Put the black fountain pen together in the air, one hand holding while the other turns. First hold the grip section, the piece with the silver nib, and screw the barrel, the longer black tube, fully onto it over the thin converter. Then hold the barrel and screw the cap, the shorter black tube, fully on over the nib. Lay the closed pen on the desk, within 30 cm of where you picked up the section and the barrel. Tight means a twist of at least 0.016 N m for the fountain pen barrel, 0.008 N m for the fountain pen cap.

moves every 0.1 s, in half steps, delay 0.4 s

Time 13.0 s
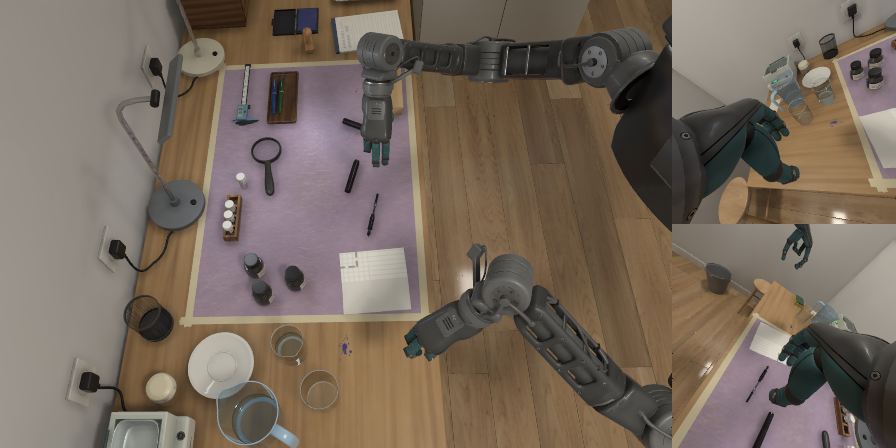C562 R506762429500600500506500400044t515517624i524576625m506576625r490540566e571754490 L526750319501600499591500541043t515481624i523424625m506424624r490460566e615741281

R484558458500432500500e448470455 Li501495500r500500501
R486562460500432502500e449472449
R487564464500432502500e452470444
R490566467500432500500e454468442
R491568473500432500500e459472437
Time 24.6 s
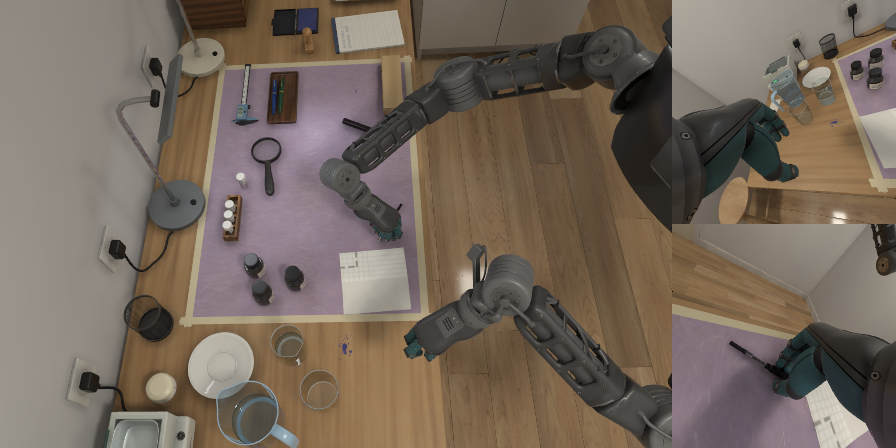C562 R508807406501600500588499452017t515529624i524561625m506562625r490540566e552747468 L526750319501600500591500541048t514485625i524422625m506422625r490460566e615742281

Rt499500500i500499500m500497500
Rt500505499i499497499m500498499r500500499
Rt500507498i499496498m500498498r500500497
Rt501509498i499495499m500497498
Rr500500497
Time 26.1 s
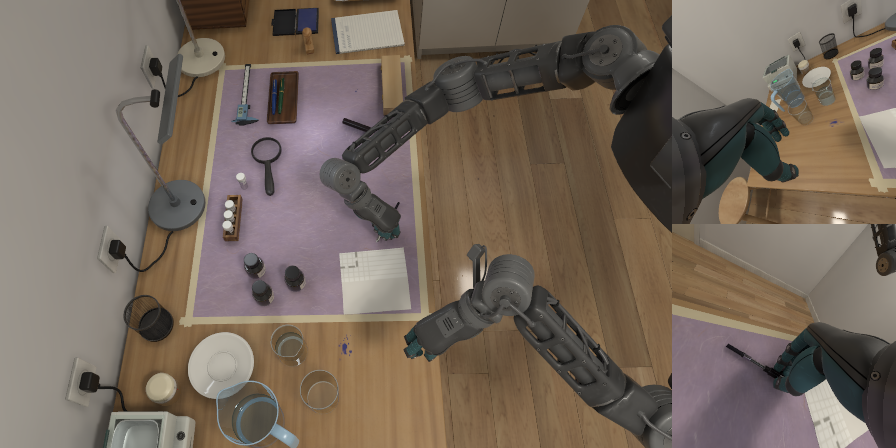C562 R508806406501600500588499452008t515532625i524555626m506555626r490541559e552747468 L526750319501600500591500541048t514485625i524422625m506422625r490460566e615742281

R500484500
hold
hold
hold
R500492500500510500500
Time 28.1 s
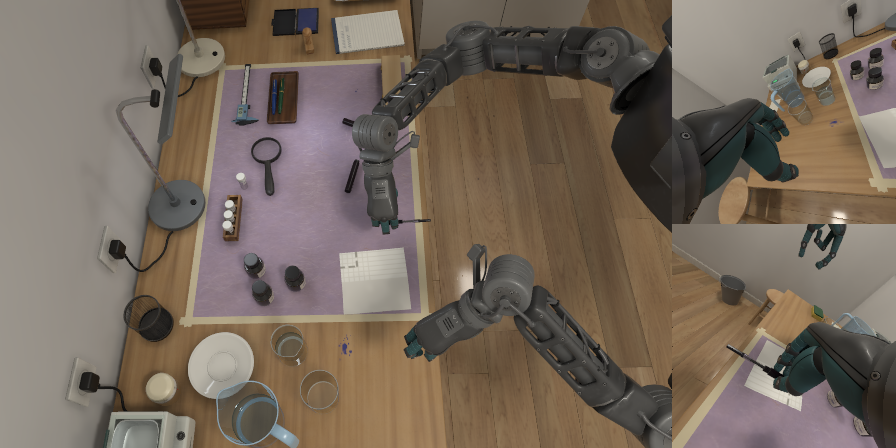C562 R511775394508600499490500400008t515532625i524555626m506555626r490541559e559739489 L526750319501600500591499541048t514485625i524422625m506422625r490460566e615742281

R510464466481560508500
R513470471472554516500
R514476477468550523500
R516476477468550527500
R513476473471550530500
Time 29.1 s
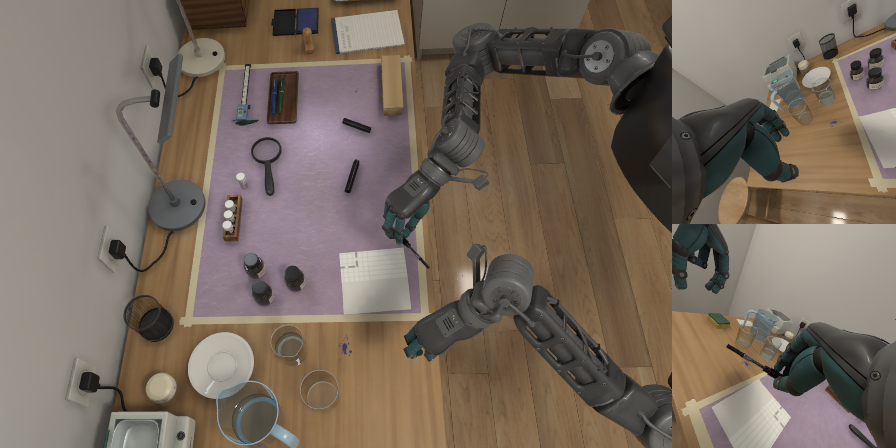C562 R515758376472591468418460458008t515532625i524555626m506555626r490541559e565749489 L526750319501600500591499541048t514485625i524422625m506422625r490460566e615742281

R512484469486532552500
R512484469485520560500e517530460
R511488473488514563500e511518473
R510490476488512565500e505514475
R508494480488512563500e503512473
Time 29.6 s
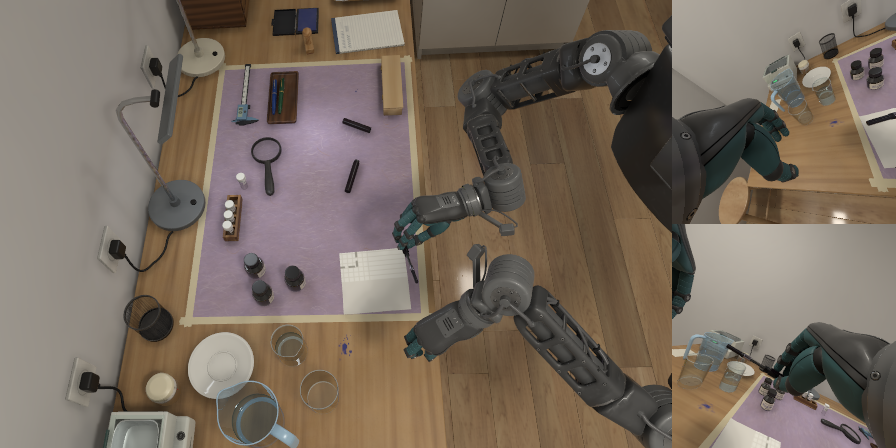C562 R517752369431567473430428498008t515532625i524555626m506555626r490541559e571767470 L526750319501600500591499541048t514485625i524422625m506422625r490460566e615742281

R507498484488510562500e499506472
R504500491489508549500
R501502496493506536500
hold
R500500500499500506500
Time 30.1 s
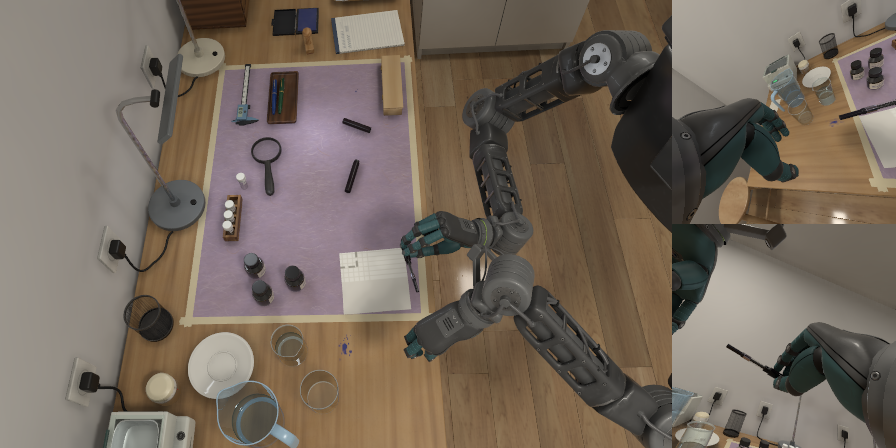C562 R519748363404514478483402514008t515532625i524555626m506555626r490541559e572771463 L526750319501600500591500541048t514485625i524422625m506422625r490460566e615741281

hold
hold
hold
hold
B499497497
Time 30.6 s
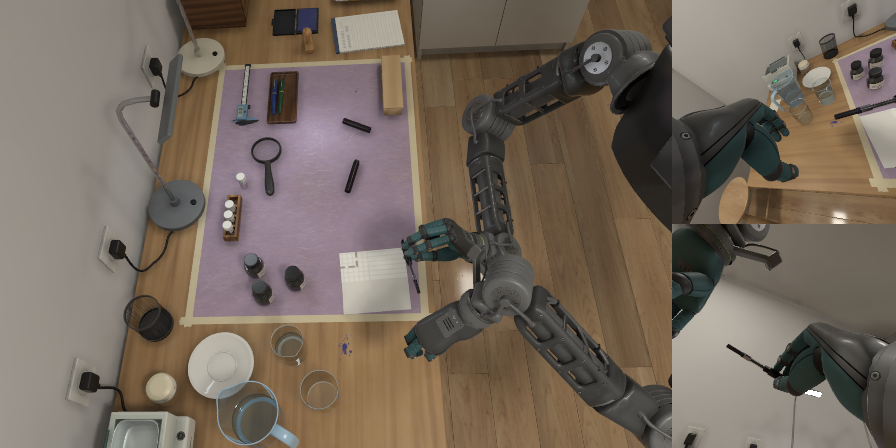C562 R519748363402502479495402517008t515532625i524555626m506555626r490541559e572771461 L526750319501600500591500541048t514485625i524422625m506422625r490460566e615741281

B495489489
R498500502 B490477476
B484464462
B480453451
B478444443
B479438438
B481435436
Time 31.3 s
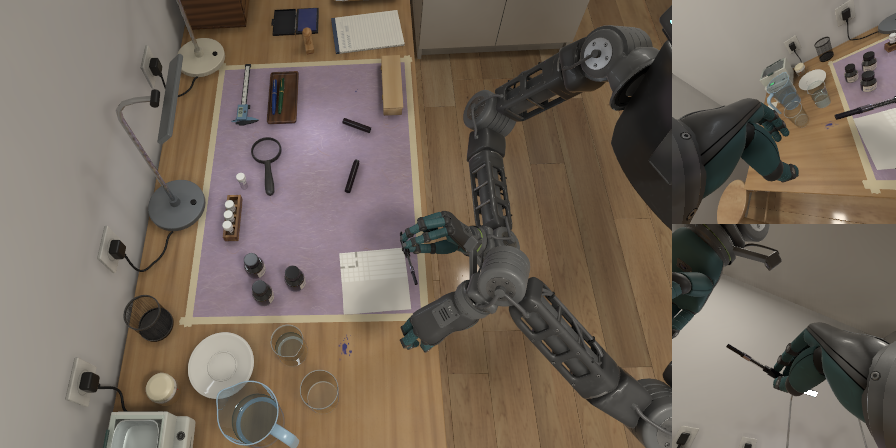C562 R517748374401502483495402517008t515532625i524555626m506555626r490541559e576771474 L523750330501600499593500537048t514485625i524422625m506422625r490460566e609741292

B484435436
B488438440
B491445446
B495455456
R501500494500502500500 B498467467
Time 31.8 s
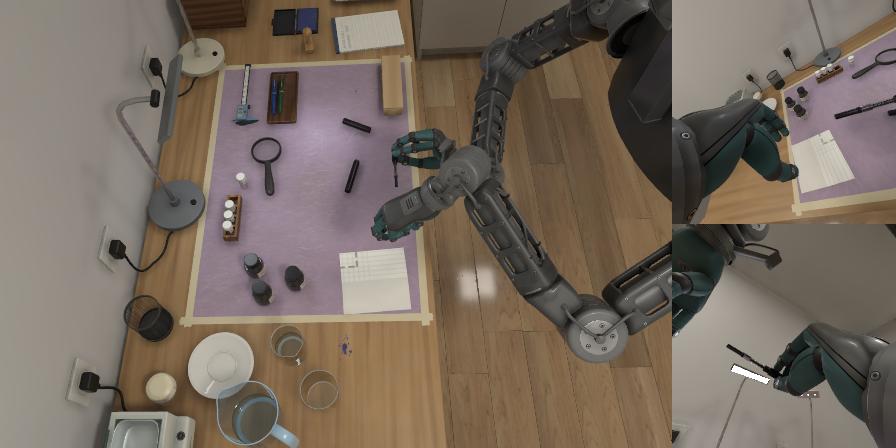C562 R515748435400502503499402517008t515532625i524555626m506555626r490541559e593771521 L512750390501600499598499517048t514485625i524422625m506422625r490460566e587741336

B499480481
hold
hold
hold
hold
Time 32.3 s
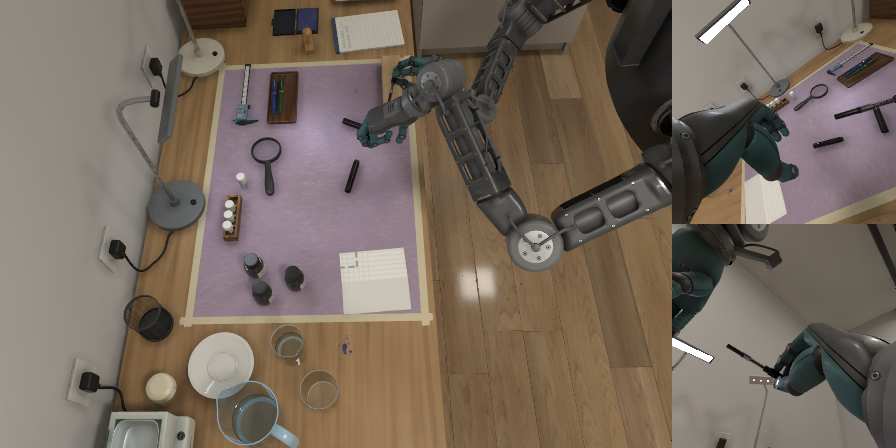C562 R518748481402502520501401517008t515532625i524555626m506555626r490541559e606771549 L508750438501600499600499501048t514485625i524422625m506422625r490460566e574741368

hold
hold
hold
R500500500
hold
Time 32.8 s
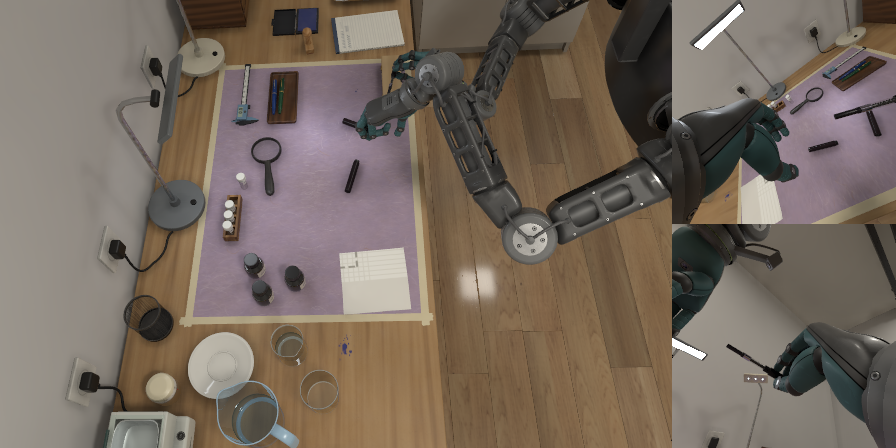C562 R518748482402502521502401517008t515532625i524555626m506555626r490541559e606771549 L508750438500600499600500501048t514485625i524422625m506422625r490460566e574741368

hold
R520500508500504500500 L488514500500508500500
R542498518500506500500 L474530501500514500500
R553500522500508500500 L457558500500518500500
R549500521500508500500 L445578502500520500500
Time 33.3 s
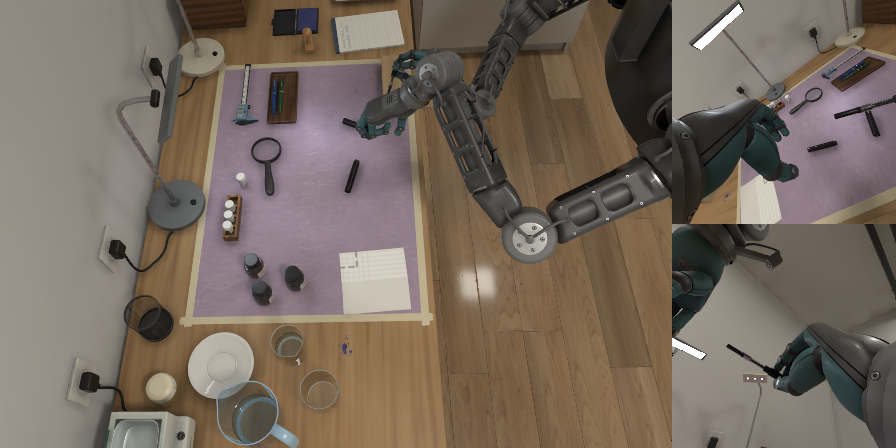C562 R518748482402502521502401517008t515532625i524555626m506555626r490541559e606771549 L508750438500600499600500501048t514485625i524422625m506422625r490460566e574741368

R529500513t500508498i499495498m500497499 L437594500500518500500
L441598501500516502500
L447602502502514502500
L456604503502514502500
L464608501500512502500
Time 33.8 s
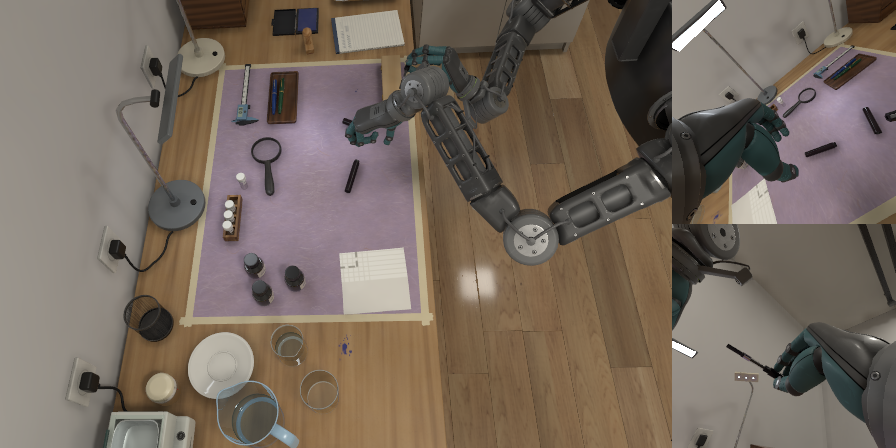C562 R528748486403502526502401517008t515532625i524555626m506555626r490541559e612772553 L498763439501600499599499488048t514485625i524422625m506422625r490460566e576745368

L474606501500512502500e509520515
L484586501500508502500
L492558500
L498530500
Rt502508498m500496498
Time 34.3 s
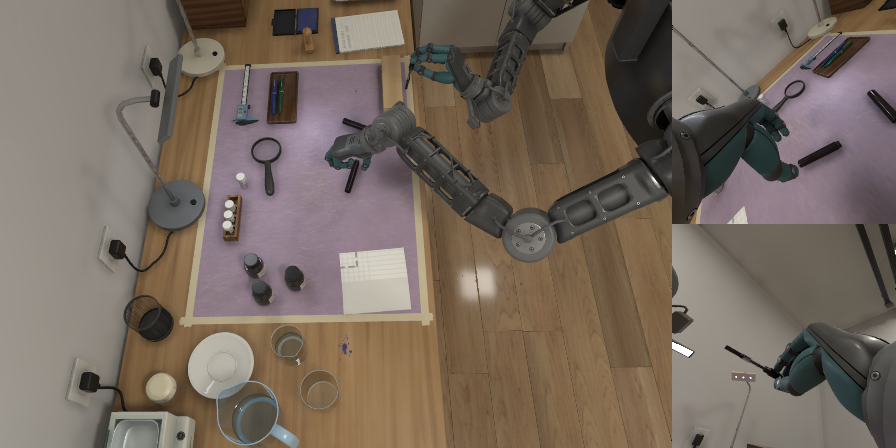C562 R529748487403502526503401517007t514532625i524554626m506556626r490541559e612772553 L487789439501600500597499476048t514485625i524422625m506422625r490460566e578750373

hold
hold
hold
hold
L500504502
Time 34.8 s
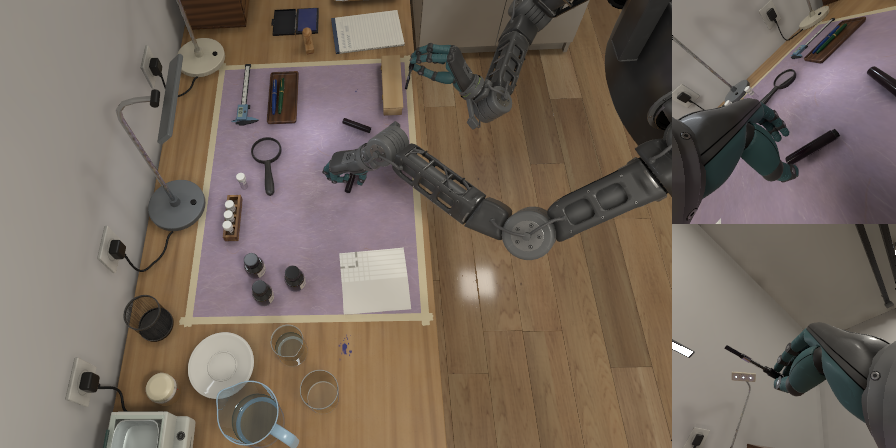C562 R529748487403502526503401517007t514532625i524554626m506555626r490541559e612772553 L485799439500600500596500474048t514485625i524422625m506422625r490460566e579752374

L501508504500502500500
L503512506
L503512506t501493500i500505501m500505500
L503510504
L503510504t500493500i500505500m500505500
L503510504t500496500i500505500m500505500
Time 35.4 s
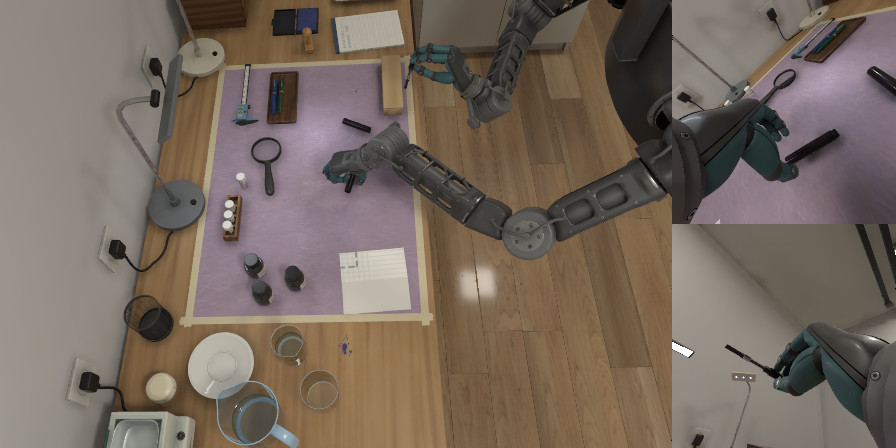C562 R529747487403502526503401517007t515532625i524554626m506555626r490541559e612772553 L485800439500600500596500473048t514485625i524422625m506422625r490460566e579753374

L503512504t500496499i500504499m500502499
L503510504t500499500i500503500m500503500
L502510502
L500510500
L500510500
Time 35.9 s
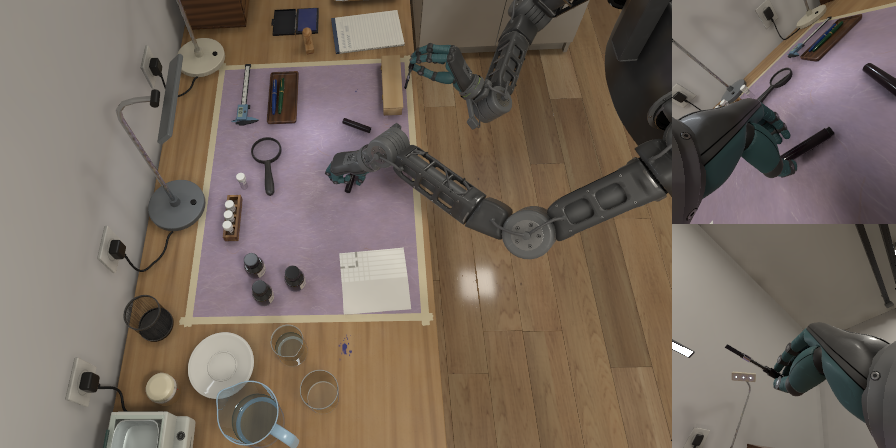C562 R529747487403502526503401517007t515532625i524554626m506555626r490541559e612772553 L486803440500600500596500473033t515477625i524428626m506429625r490460566e580754375

L500510500
L500510500
Rt503509497 L500512500
L500510500
L500510500
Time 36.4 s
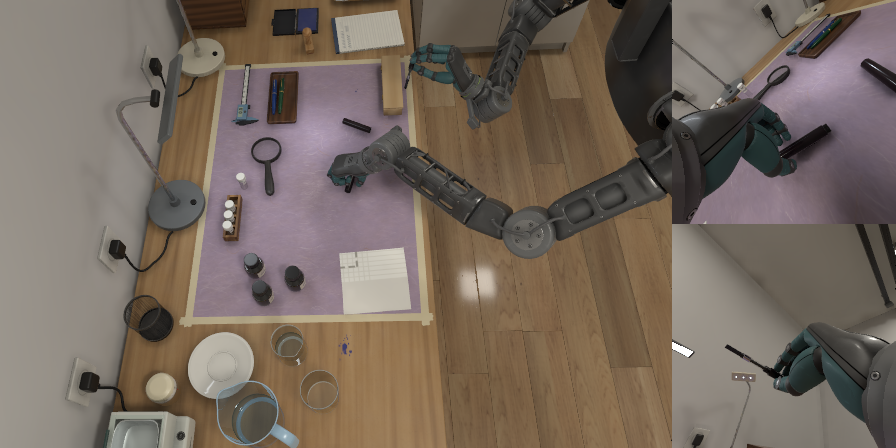C562 R529747487403502526503401517007t515532625i524554626m506555626r490541559e612772553 L486805441500600500596500473031t515476625i524430626m506431625r490460566e580754376

L500500500
hold
hold
Rt501508498
hold
